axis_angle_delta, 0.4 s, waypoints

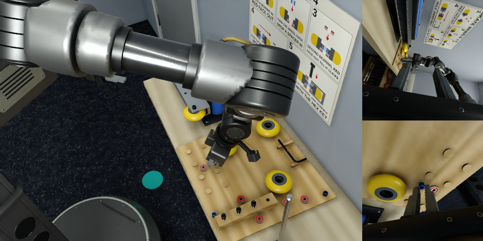R 303 -435 774, -5 34 -94, -99 -13 0, 11. L 409 -39 882, 13 -99 0, 0 0 100, 46. Camera -185 -747 1605, 52 43 -74, 51 -85 -13

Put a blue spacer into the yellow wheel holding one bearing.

right position: 3.4 -0.2 3.5; rotation: -0.33 -0.85 -0.41 0.2; gripper: 0.0
left position: 0.0 0.0 0.0
